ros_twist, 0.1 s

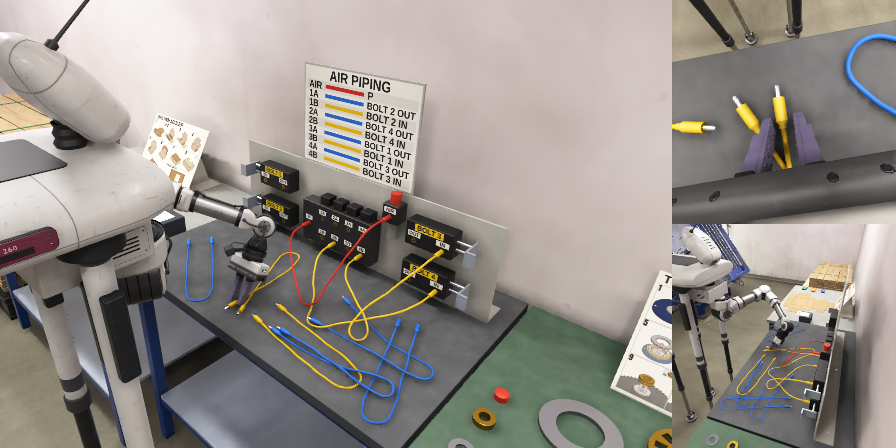R 556 85 866, -50 -1 -87, -6 100 2, 23. Base. Camera -150 -853 1705, 69 57 -46, 65 -76 4

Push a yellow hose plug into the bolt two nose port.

twist: {linear: {x: -0.007, y: 0.002, z: -0.008}, angular: {x: 0.00, y: 0.00, z: 0.00}}
gripper: {position: 0.000}
cmd_vel: {linear: {x: 0.000, y: 0.000}, angular: {z: 0.00}}
